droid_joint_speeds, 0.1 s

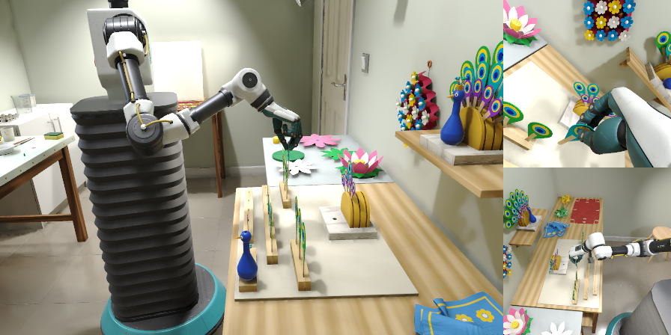R joints 2 38 117 18 -78 26, 453 -405 1008, 5 -11 -99, 97 -21 7, 0, tips 15 41 124, 24 52 125, 6 52 125, -10 40 59, -21 40 53. Torso joints 445. Base. Camera 128 -1397 1332, 19 92 -35, 97 -22 -4

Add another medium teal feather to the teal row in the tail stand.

[0.90, -0.40, -0.68, -0.31, -0.26, -0.75, 1.00, 0.000, 0.000, 0.000, 0.000, 0.000, 0.000, 0.000, 0.000, 0.000, 0.000, 0.000, 0.000, 0.000, 0.000, 0.000, 0.000, 0.000, 0.000, 0.00]
